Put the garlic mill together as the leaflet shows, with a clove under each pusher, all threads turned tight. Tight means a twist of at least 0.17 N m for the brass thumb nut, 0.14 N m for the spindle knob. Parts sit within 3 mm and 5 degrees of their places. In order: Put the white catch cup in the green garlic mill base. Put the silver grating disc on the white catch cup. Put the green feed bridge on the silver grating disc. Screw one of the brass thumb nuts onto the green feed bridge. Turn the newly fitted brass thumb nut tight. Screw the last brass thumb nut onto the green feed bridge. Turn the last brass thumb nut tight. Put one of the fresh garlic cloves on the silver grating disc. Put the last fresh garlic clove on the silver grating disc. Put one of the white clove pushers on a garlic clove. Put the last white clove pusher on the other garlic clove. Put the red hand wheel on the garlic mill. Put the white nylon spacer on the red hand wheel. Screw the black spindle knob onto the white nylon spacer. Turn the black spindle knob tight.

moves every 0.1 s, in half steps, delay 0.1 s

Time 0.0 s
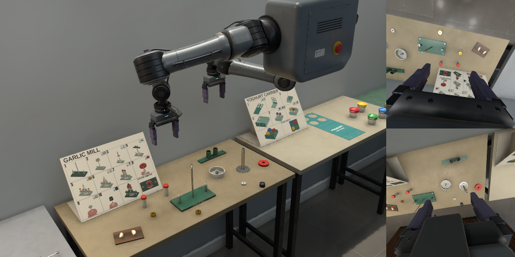C526 R521681709500600500581500559094e601644672 L466686610500600500419500441094e468588543

hold
R504494513504500502500
R512484535510502502500
R517478546514502501500
R519476548515500502500
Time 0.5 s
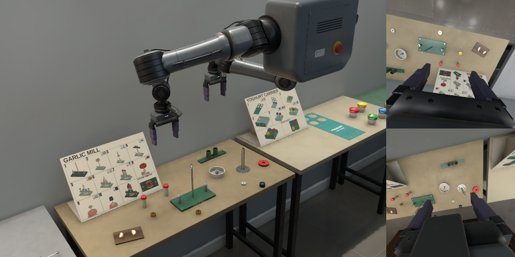C526 R523679714499600505581498559094e602644674 L466686610500600500419500441094e468588543

R524468557520500504500
R533456573525502504500
R541446582528502504500
R544442579531500505500
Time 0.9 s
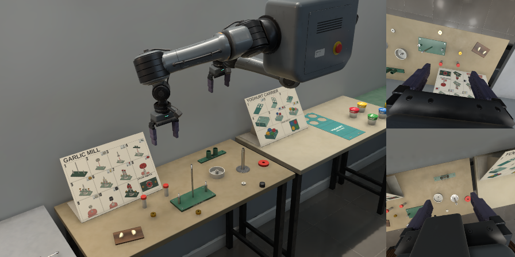C526 R529671728497598522582490557094e609644682 L466686610500600500419500441094e468588543

R546440572530498503500
R547442565528498502500
R548442559528498502500
R549444552528496502500
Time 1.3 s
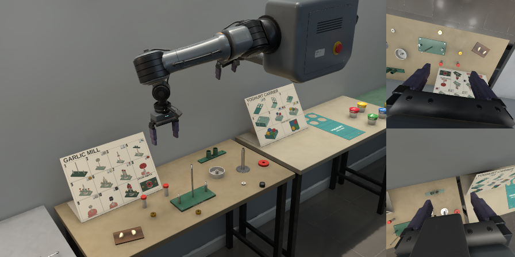C526 R539657743494590543581479554094e620642694 L466686610500600500419500441094e468588543

R551444545525494501500
R552446540524494500500
R553450533523496498500
R555452529521496497500
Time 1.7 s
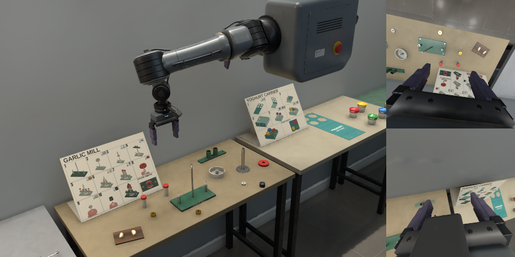C526 R550645753491580560579469553094e634639702 L466686610500600500419500441094e468588543

R557456524519494497500
R558458520519494497500
R560462516519494497500
R562462512516496497500
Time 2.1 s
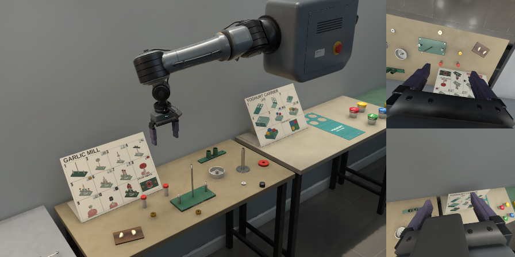C526 R563635758490570571576460551094e647636707 L466686610500600500419500441094e468588543

R563466508513496496500
R566468505512496495500
R566472502510496493500
R567474499510496493500e564482494
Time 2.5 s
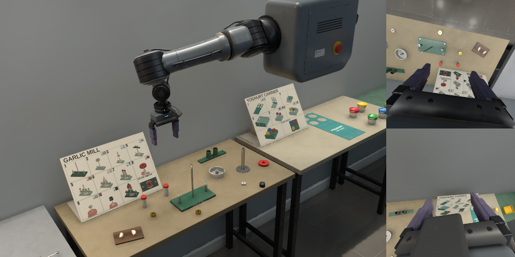C526 R578628759489563577573452549094e662633707 L466686610500600500419500441094e468588543

R557478498509498495500
R543484497
R533488498503500497500
R531492496
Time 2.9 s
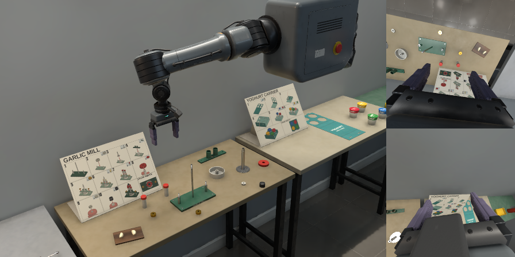C526 R589623759490559580571448548094e674630706 L466686610500600500419500441094e468589543

R524494497501500499500
R510498499501500499500
hold
R500498500
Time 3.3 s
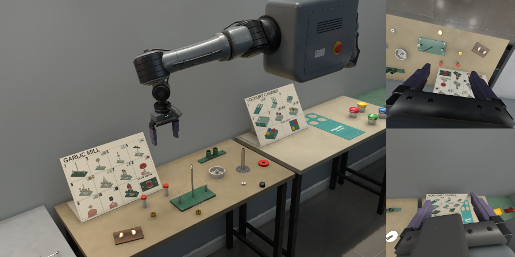C526 R593622758490558581570446547094e678630704 L466686610500600500419500441094e468589543

hold
L500490500
L501474501500502500500
L504472507499508499500
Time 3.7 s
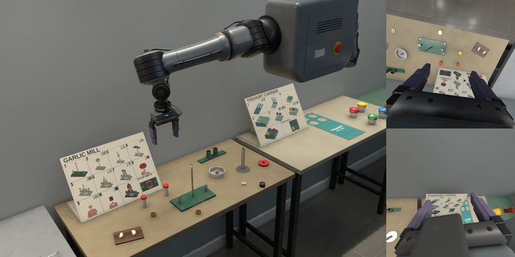C526 R593622758490558581570446547094e678629704 L466685611500600500419500441094e468588543

L508484515496518498500
L513496529492532497500
L517502543489548494500e480516571
L524504557486562494500e478508598
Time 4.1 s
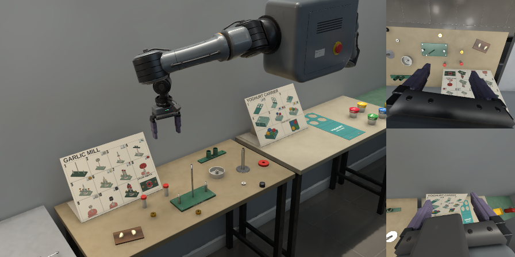C526 R593622758491558581570446547094e678629704 L469682615502600496410500457094e466589548

L528502564483572496500e479498621
L527504570480578499500e485484637
L524504569480580502500e495468641
L524502569481580506500e509454648
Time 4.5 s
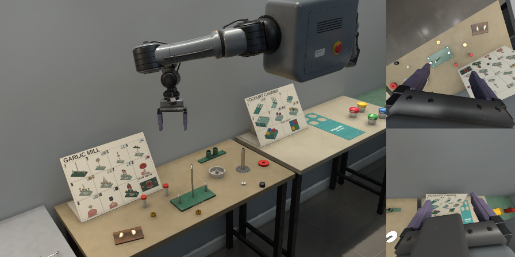C526 R593622758491558581570446547094e678629704 L474683630498598482401500513094e462589573

L523502571481578509500e526446652
L521502575482578510500e541442645
L521502575487578512500e554448632
L520502573488578513500e556470611
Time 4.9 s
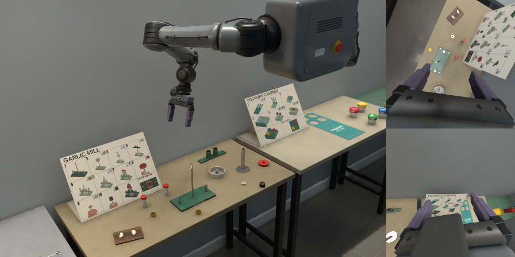C526 R593622758491558581570446547094e678629704 L480683648475594477432500573094e470575613

L519502572489574515500e552492585
L521502572493570517500e550496571
L522502569496568517500
L520500568498566515500
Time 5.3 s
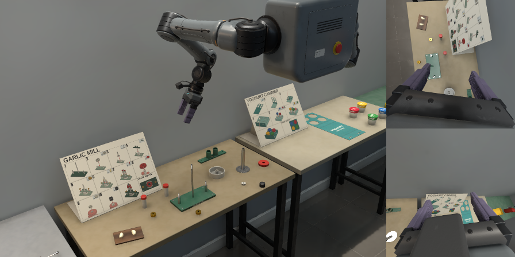C526 R593622758491558581570446547094e678629704 L484684662456589488474500597094e479574626

L520502565499562514500
L519502563502560514500
L519502563505558514500
L521500559505554514500e503516503
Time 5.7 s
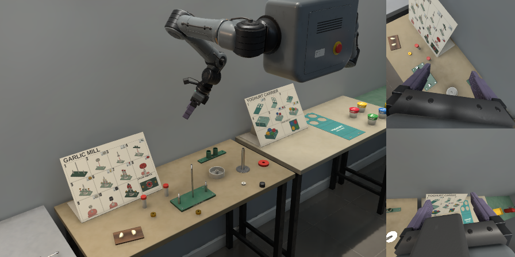C526 R593622758491558581570446547094e678629704 L488684677446583512522500598094e487573635

L522500558505554512500e480532480
L521502556507552510500e469532471
L520502555509550510500e469528466
L521502556509550508500e467516463
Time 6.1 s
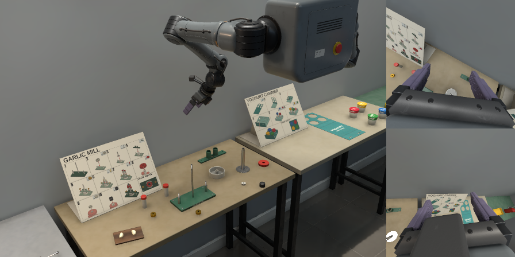C526 R593622758490558581570446547094e678630704 L493684689448577537559500581094e485578633

L521502551509550508500e468508461
L521498551509548508500e472502466
L523500549510548505500e479494473
L523500549511546503500e484496479
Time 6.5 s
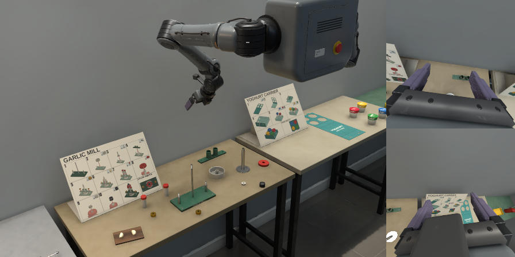C526 R593622758490558581570446547094e678629704 L498685703464571561587501550094e478580625

L523498547513546502500e484506476
L524500545513546502500e487514479
L523500544511546501500e490520482
L525498542511544501500e490528480
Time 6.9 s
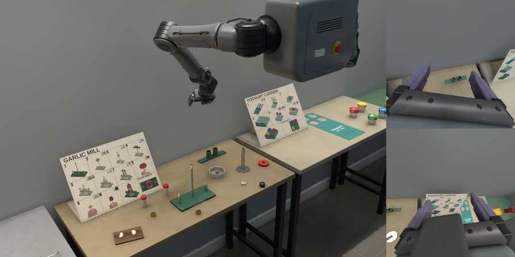C526 R593622758490558581570446547094e678629704 L503685711483565574598501522094e476582622

L523496544513544499500e490538477
L523500538511542498500e494540481
L519502534510538496500e498534486
L517500528509530498500e502528493
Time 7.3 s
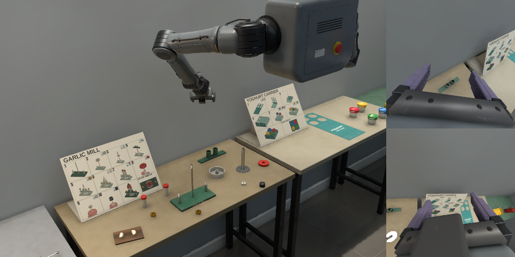C526 R593622758490558581570446547094e678630704 L508684720508559581600501490094e474589618

L512500519506522497500e503520497
L507498510503512497500e501510499
Le499504496
L500500500500500500500
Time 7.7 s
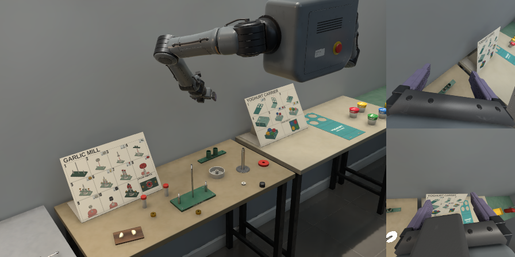C526 R593622758490558581570446547094e678629704 L510684724519556581597500477094e475593617

hold
L500500500
B498497504
B494489515
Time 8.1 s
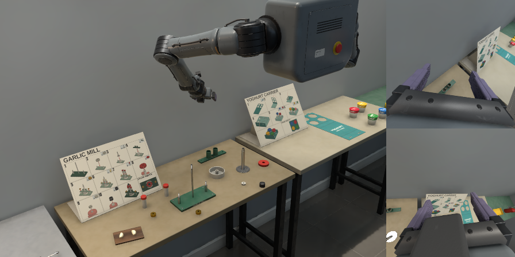C526 R593622758490558581570446547094e678630704 L510684724519556581597500477094e475593617

B489477529
B484466543
B480457554
B477450563
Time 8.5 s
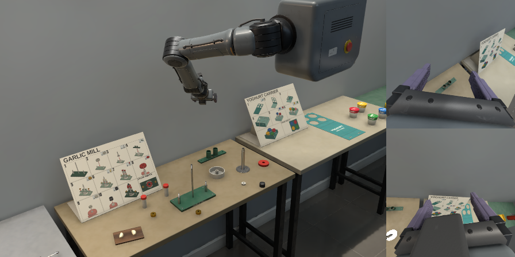C526 R589622759482558579564446554094e679629712 L511684717511556582599500487094e484593609

B475445569
B474443571
B474444571
B476447567
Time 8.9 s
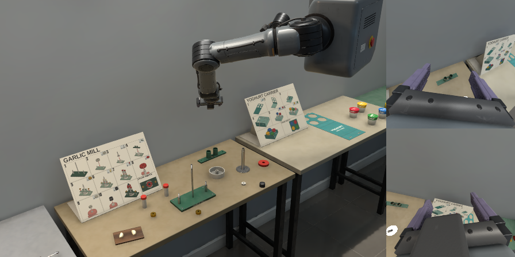C526 R583622760466558574552446566094e680629732 L515684701493556583600500508094e510593591

B478453560
B482460551
B486469540
B490480527
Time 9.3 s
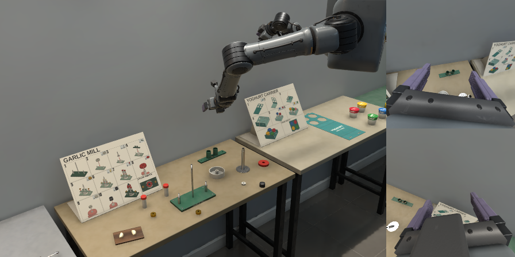C526 R577622759454558567539446575094e677629750 L520684690479556580597500526094e537593579

B495492512
hold
hold
hold
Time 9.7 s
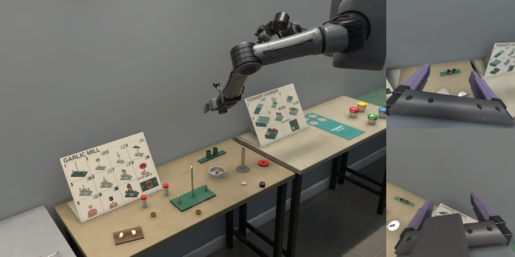C526 R575622758451558565536446576094e676630754 L521684687476556579596500529094e544593577

hold
hold
R500504500 L500502500
R500510500e500510500 L500510500e500510500
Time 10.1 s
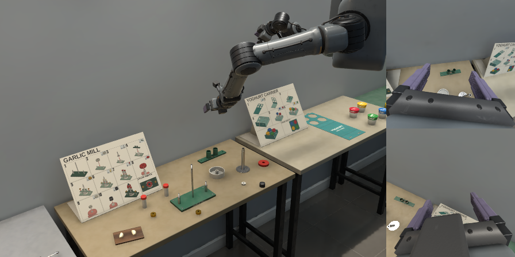C526 R575622758451558565536446576094e676630754 L521684687476556579596500529094e544593577

R500518500e499520499 L500518500e500520500
R500524500e497528500 L501526499e500526500
R500530500e499532501 L500532500e500532500
R500538500e500538500 L500540500e500540500
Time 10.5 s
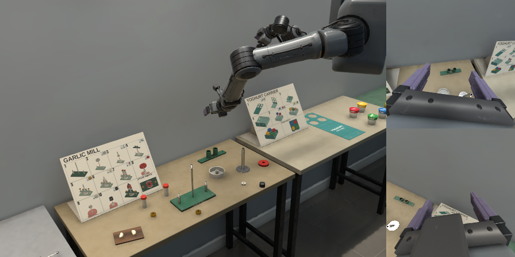C526 R575627758451558565536446576094e676633754 L521689687476556579596500529094e544597577

R500546500e503540500 L500546500e501544501
R500554500e507540502 L500552500e503548503
R500546500e504540502 L500546500e501546501
R500540500e500540500 L500542500e500542500
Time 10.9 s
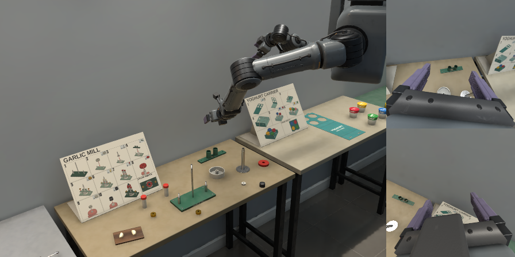C526 R575638758451558565536446576094e677642754 L521700687476556579596500529094e544607578

R499540499e500542500 L500540500e500540500
R500542500e500542500 L501540501e500540500
R500540500e500542500 L500540500e500540500
R500538500e499542499 L500538500e500540500
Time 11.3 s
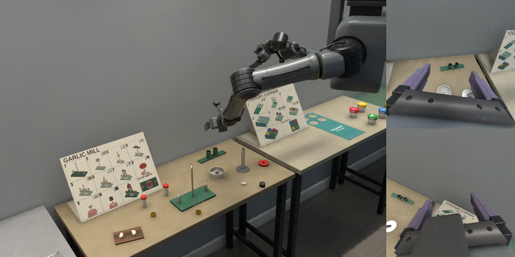C526 R575648758451558565536446576094e677653755 L521710687476556579596500529094e544619578

R500540500e500540500 L500540500e500540500
R500540500e500540500 L500540500e500540500
R500542500e500540500 L500542500e500542500
R500540500e500540500 L500540500e500540500
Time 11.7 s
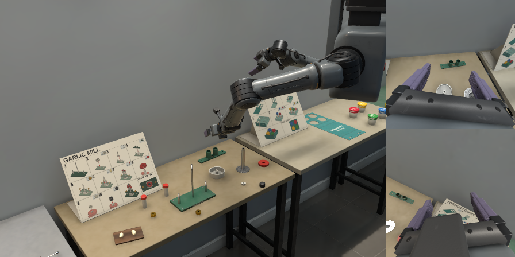C526 R575656759451558565536446576094e677660754 L521718687476556579596500529094e544625578

R500538500e500540500 L500538500e500538500
R500536500e500540500 L500536500e500538500
R500538500e500540500 L500538500e499538499
R500540500e500540500 L500540500e500540500
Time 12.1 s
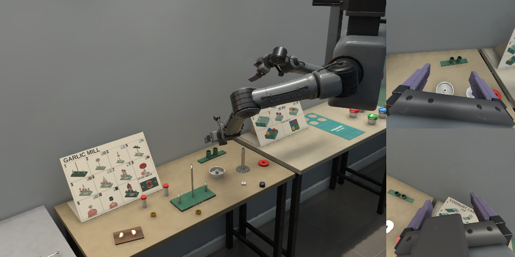C526 R575664758451558565536446576094e677669754 L521726687476556579596500529094e544634578

R500540500e500540500 L500540500e500540500
R500542500e500540500 L500542500e500542500
R500542500e500540500 L500542500e500542500
R500538500e500540500 L500538500e500538500
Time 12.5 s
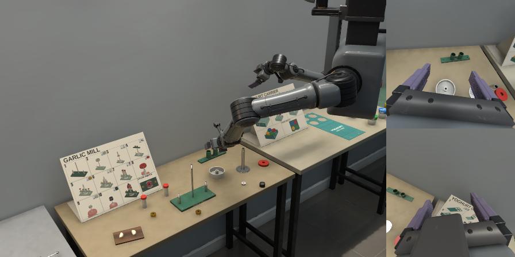C526 R575674758451558565536446576094e677678754 L521736687476556579596500529094e544643578

R500538500e500538500 L500538500e500538500
R500538500e500538500 L500538500e500538500
R500538500e500538500 L500538500e500538500
R500536500e500538500 L500536500e500538500
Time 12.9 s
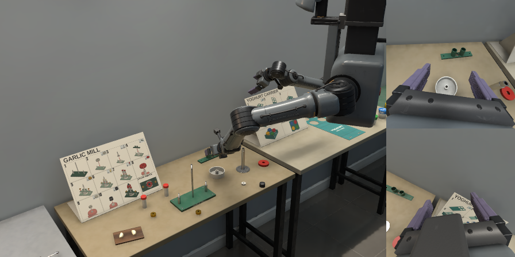C526 R575682759451558565536446576094e677686754 L521744687476556579596500529094e544652578

R500538500e500538500 L500538500e500538500
R500538500e499540501 L500538500e500538500
R500540500e499542501 L500540500e500540500
R500540500e499542499 L500540500e499540499
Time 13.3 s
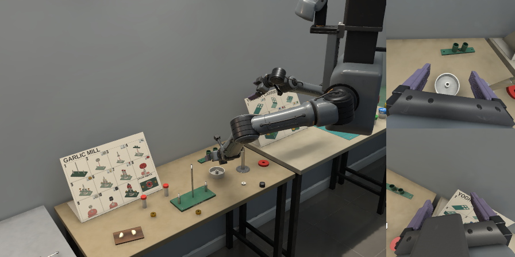C526 R575692759451558565536446576094e677697755 L521754687476556579596500529094e544663578

R500536500e499542499 L500536500e499538499
R500530500e494540500 L500530500e497532497
R500522500e494532500 L499522499e497526497
R500514500e497520500 L499514499e499516499
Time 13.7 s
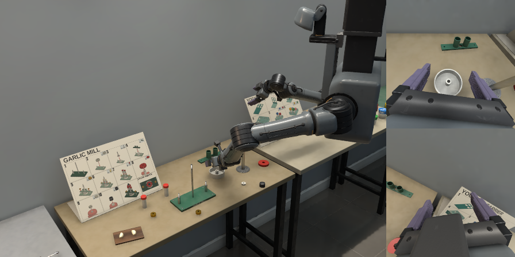C526 R575698759451558565536446576094e676704754 L521760687476556579596500529094e544669577

R500508500 L500506500
R500504500
hold
hold
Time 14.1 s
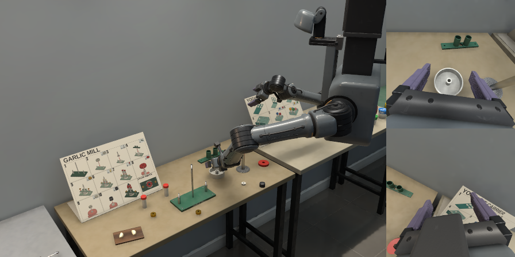C526 R575699758451558565536446576094e676707754 L521761687476556580596500529094e544670577

L500502500
hold
L501516501e504518499
L503532503500502500500e509538498
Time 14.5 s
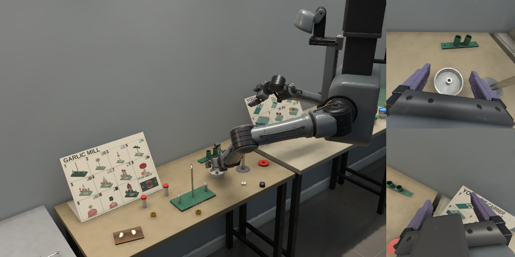C526 R575699758451558565536446576094e676707754 L521762688476556580596500529094e544671577

L503544503e513550499
L501546501e516552499
L500540500e514540504
L500532500e509526508
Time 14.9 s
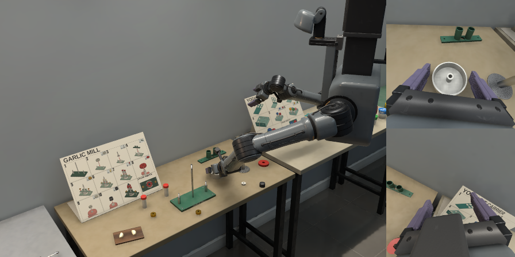C526 R575699758451558565536446576094e676707754 L521771688477556580596500528094e547680577

L500518500
hold
hold
hold
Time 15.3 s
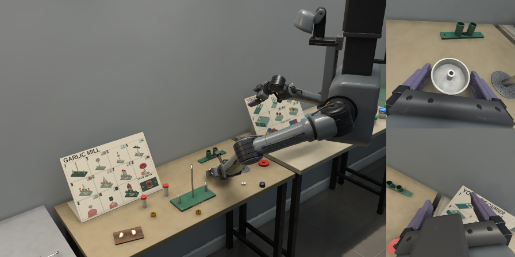C526 R575699758451558565536446576094e676707754 L521774688477556580596500528094e548684578

hold
L500500500500500500460
L500500500500500500460
L500500500500500500460
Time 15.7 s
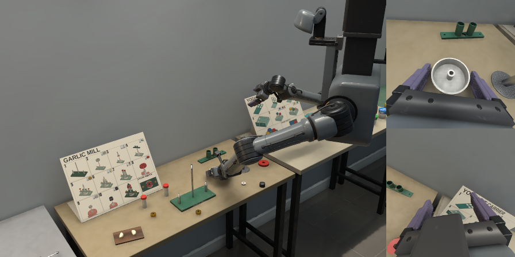C526 R575699758451558565536446576094e676707754 L521774688477556580596500528094e548684578

L500500500500500500460
L500500500500500500490
L500500500500500500490
L500492500500500500490
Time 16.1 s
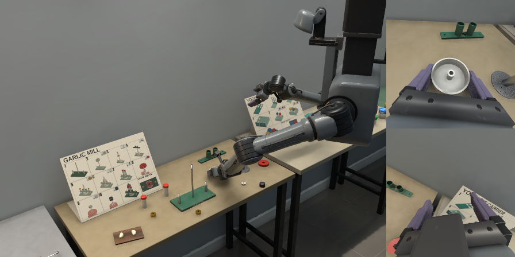C526 R575699758451558565536446576094e676707754 L521774688477556580596500528080e548684578

L500474500
L497458497
L494452487500496500500
L489448467500492500500
